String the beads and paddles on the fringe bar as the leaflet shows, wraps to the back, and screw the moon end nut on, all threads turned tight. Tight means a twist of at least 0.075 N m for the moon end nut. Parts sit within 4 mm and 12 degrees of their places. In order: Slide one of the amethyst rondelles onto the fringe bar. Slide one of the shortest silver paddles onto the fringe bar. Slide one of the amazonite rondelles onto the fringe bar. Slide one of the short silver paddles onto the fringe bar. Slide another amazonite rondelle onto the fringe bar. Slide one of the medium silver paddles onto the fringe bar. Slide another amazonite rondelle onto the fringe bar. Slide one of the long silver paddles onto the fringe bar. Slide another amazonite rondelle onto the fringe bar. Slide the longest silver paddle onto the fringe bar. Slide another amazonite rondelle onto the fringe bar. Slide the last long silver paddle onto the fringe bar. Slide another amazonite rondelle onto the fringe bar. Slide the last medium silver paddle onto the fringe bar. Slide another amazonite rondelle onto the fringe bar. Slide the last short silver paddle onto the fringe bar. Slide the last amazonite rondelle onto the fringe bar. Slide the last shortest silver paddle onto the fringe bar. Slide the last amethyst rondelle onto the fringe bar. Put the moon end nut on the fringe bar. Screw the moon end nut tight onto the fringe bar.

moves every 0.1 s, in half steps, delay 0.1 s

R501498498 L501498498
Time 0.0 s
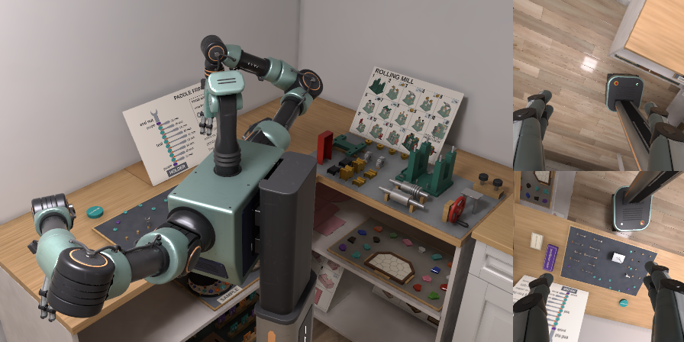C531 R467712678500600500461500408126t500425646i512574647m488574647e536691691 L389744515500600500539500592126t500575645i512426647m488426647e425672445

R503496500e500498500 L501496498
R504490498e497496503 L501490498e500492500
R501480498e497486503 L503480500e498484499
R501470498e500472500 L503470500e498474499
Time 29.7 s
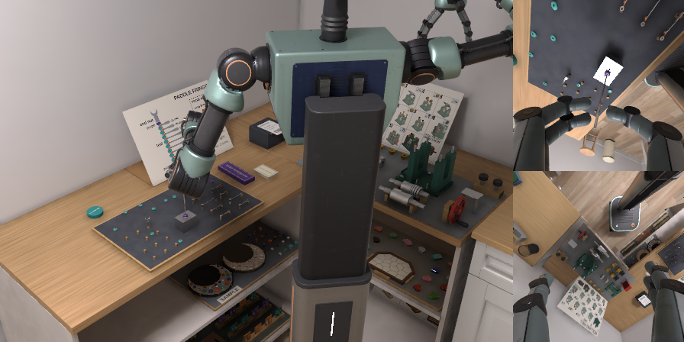C531 R637646680500600500401500488126t500425646i512574647m488574647e683624627 L438767661478595479595515472018t500518630i512483630m488483631e450712593

L498456499521500478500t500498499i500501500m500501499
L502466504515502481500t500497498i500502499m500503499
L504486527509508489500t500500499i500501500m500501500
L507506555501516496500t500499500m500501500
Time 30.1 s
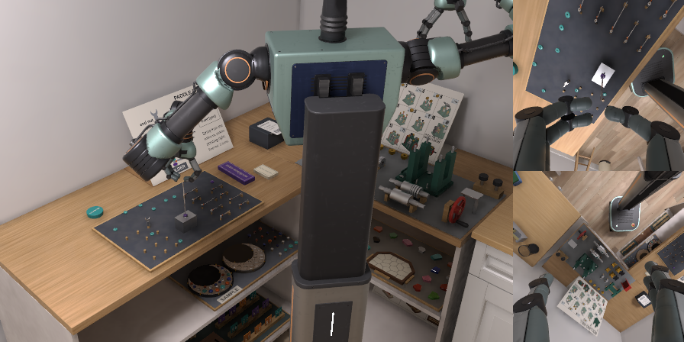C531 R636646680500600500401500488126t500425646i512574647m488574647e683624627 L438757661493599493596505472015t500516629i512484630m488485630e427692588

L509532574497526500500t500498500i500502500m500502500
L511556581495532503500t500498501i500502501m500501501
L511576579495534503500t500499500i500501500m500501500
L510584573495534503500t500501500
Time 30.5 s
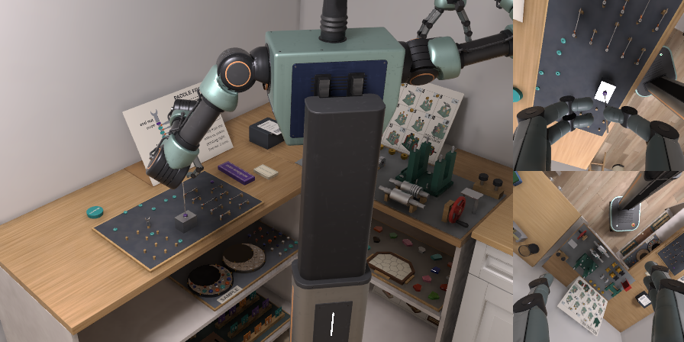C531 R637646680500600500401500488126t500425646i512574647m488574647e683624627 L440763675493600493590503457011t500514629i512486630m488487630e443709599

L507590570496536505500t500500501i500501500
L507590568495534506500
L506592562496534507500
L507590555498532506500
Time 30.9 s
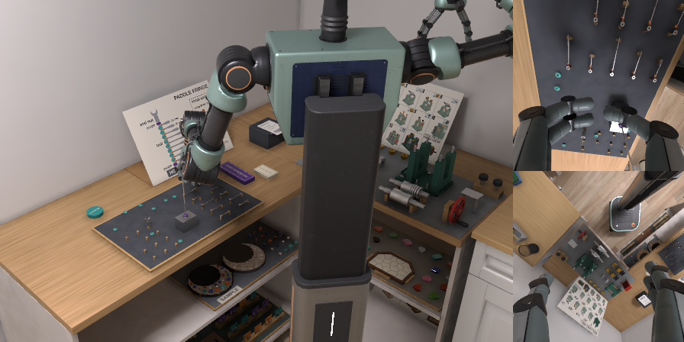C531 R637646680500600500401500488126t500425646i512574647m488574647e683624627 L442782690489599491577503436011t500515630i512486630m488487630e462718617

L504578539499526504500
L501558524500516503500
L498534509500508503500
L499516502502504501500
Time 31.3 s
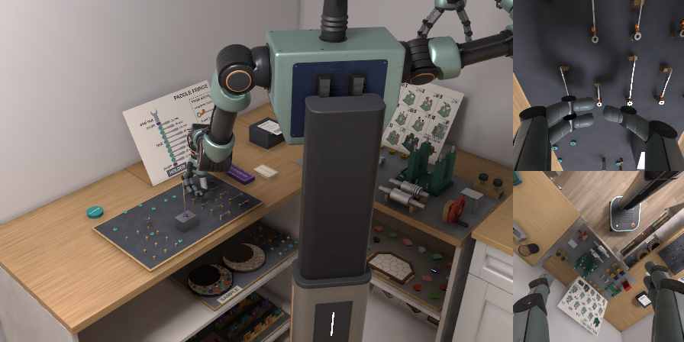C531 R637646680500600500401500488126t500425646i512574647m488574647e683624627 L443798699485598491564503423010t500514630i512487630m488487630e468717630

L498506496
hold
hold
hold
